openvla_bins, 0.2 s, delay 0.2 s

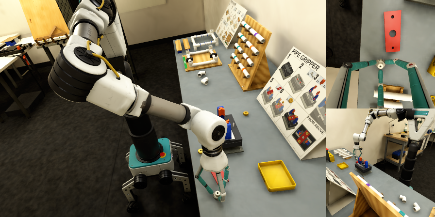R 192 297 752, 21 83 51, 91 2 -40, 30, tips 0 -21 199, 19 11 200, -18 11 199. Base. Camera 740, -19 -78 -59

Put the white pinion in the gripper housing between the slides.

128 128 128 128 128 128 29 128 130 128 126 127 128 129 128 128 128 128 128
